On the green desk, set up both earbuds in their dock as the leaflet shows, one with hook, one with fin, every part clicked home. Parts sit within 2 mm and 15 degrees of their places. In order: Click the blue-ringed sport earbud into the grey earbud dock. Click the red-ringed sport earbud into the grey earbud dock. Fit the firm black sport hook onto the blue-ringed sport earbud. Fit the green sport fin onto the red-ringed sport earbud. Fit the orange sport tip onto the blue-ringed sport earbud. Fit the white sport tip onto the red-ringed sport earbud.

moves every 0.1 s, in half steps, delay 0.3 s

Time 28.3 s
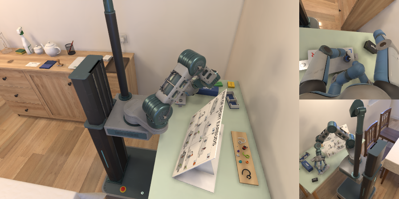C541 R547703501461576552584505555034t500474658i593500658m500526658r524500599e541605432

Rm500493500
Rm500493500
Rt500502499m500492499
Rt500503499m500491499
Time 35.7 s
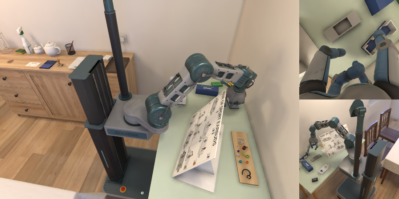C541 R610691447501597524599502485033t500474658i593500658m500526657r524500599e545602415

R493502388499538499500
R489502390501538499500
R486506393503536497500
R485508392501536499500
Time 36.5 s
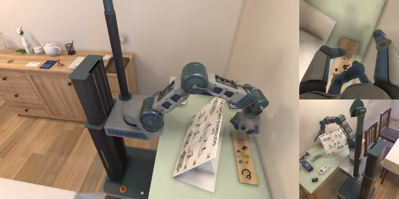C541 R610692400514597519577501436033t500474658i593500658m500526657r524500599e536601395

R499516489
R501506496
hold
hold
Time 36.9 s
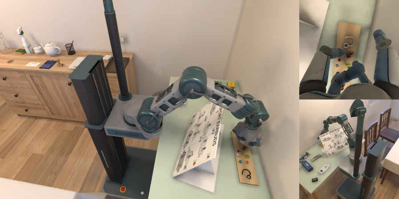C541 R609696389518597517567500426033t500474658i593500658m500526657r524500599e534602390

hold
hold
R501510493500498500500
R502522486500496500500
R502528489
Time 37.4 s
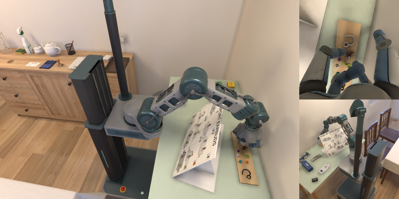C541 R609697388518597516567500426033t500474658i593500658m500526657r524500599e535602390

R504530498
R504528504
R504526504
R503516503
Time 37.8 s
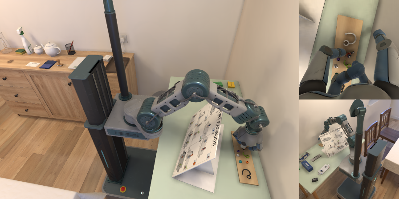C541 R610701386518597517568500427033t500474658i593500658m500526657r524500599e536604389

hold
hold
hold
Rt500510500m500493501
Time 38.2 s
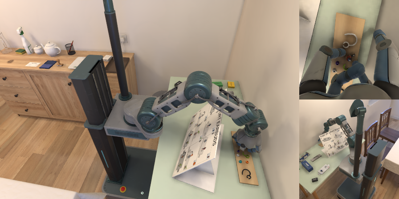C541 R610706387518597517568500427033t500474658i593500658m500526657r524500599e539606389

hold
Rm500493501
Rm500492499
hold
hold
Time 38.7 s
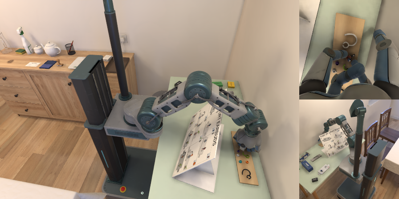C541 R610706387518597517568500427020t500482658i593500658m500521658r524500599e539606389

Rt500501499m500495499
Rm500494499
Rt500502498m500492498
Rt500503498m500492497
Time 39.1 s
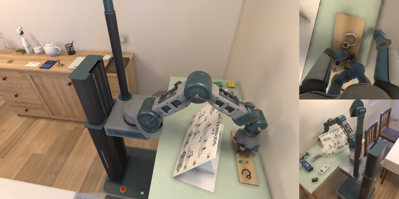C541 R610706387518597517568500427014t500483658i593500658m500516658r524500599e539606389

Rt500505498m500492496
Rt500506498m500494496
hold
R500496500
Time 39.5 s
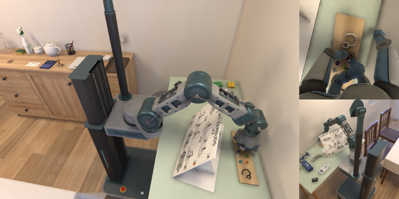C541 R610706387518597517568500427012t500483657i593500658m500513658r524500599e539606389

R500490500
R500482500
R500478500
R500480500
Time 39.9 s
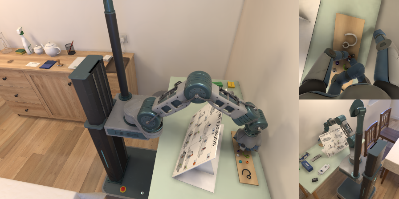C541 R610705387518597517568500427011t500484657i593500658m500514658r524500599e539606389

R500484500
R500490500
hold
hold
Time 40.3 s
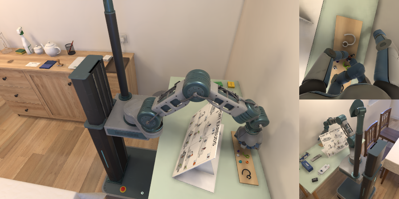C541 R610701387518597517568500427011t500484657i593500658m500514658r524500599e537604389

hold
R501486511500496500500
R503474527500488500500e492494509
R504474552499478501500e498496520
R505482572497470503500e509498529
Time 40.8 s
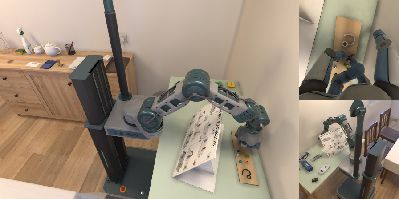C541 R610701387518597517568500427011t500484657i593500658m500514658r524500599e537604389

R510490584496466502500
R509494586496464502500
R506498583499462501500
R505498580499462501500
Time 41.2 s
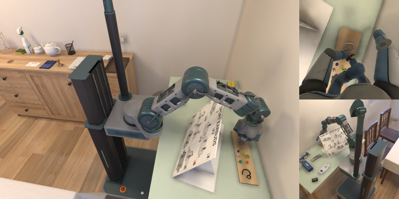C541 R611696397515597518578500437011t500484657i593500658m500514658r524500599e537603393

R503500578499462501500
R501500574499462501500
R496500570499462501500
R495500568497462500500
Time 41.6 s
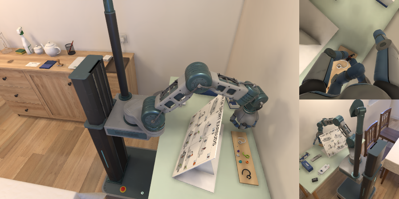C541 R612695414509598519592500460011t500484657i593500658m500514658r524500599e541603401

R489500566499462499500
R486500563500464500500
R483500557500464500500
R480500555500462500500
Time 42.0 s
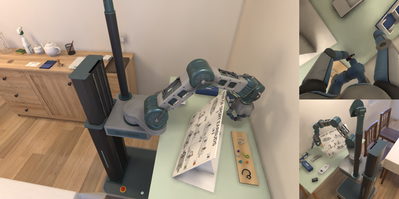C541 R612695429503598519599500487011t500484657i593500658m500514658r524500599e545604408

R474500552500462500500
R473498548500462500500
R468498547500462500500
R467498546500462500500e494502519
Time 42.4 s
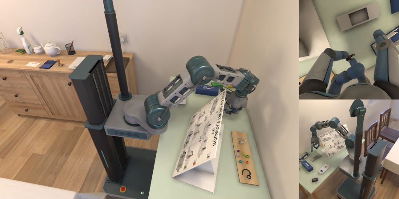C541 R608695442498598519599500515011t500484657i593500658m500514658r524500599e545604414

R462498542499462501500e490502518
R461498540501464501500
R458496540501464501500
R455498538501462501500
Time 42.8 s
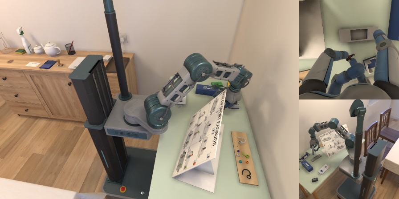C541 R601695452493598517591499541011t500484657i593500658m500514658r524500599e544603419

R454498536501462501500
R452498535501462501500
R449496535501462501500
R445498534500462503500
